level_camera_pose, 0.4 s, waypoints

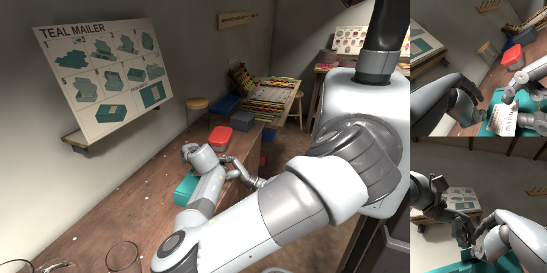R 15 534 693, -100 9 2, -6 -75 65, 6, tips 16 30 124, 25 61 125, 6 44 74, -13 40 67. L -67 527 717, -17 92 35, 29 38 -88, 16, tips 17 -30 123, 25 -63 124, 6 -63 124, -14 -64 121. Base. Camera 626, -2 49 87, 100 4 0
R504634423400509502494425565006t500500500i500500500m500500500r500500500 L483632429483592535529538412016t500500500i500500500m500500500r500500500 B500500500

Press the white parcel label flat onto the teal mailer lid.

R503634423400509500493425565006t501500499m500500499 L483632429483592535529538412017t500501500i500501500r499499500
